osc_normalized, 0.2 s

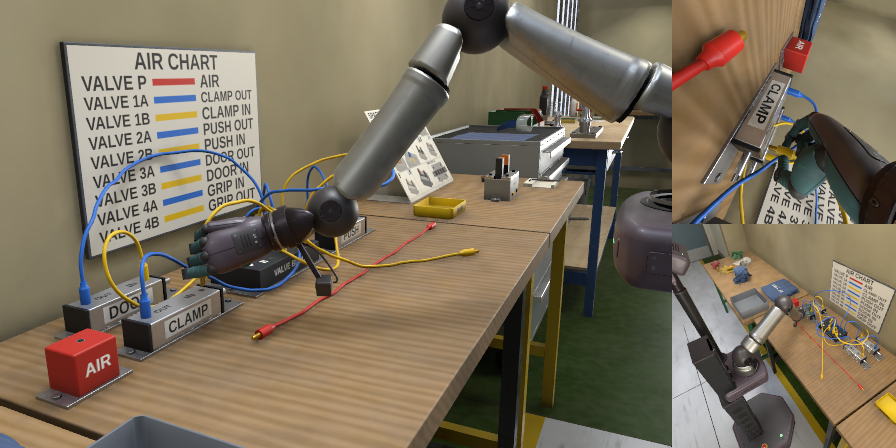R 736 281 77, 90 -18 -40, 21 98 2, 2, tips 17 34 106, 19 58 109, 6 45 62, -10 44 56, -22 42 51. Base. Camera 126 967 366, 45 -86 -24, -89 -46 -2

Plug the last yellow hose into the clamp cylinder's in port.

[0.000, 0.015, -0.008, -0.006, 0.061, 0.000, 1.00, 0.000, 0.000, 0.000, 0.000, 0.000, 0.000, 0.000, 0.000, 0.000, 0.000, 0.000, 0.000, 0.000, 0.000, 0.000, 0.000, 0.000, 0.000]
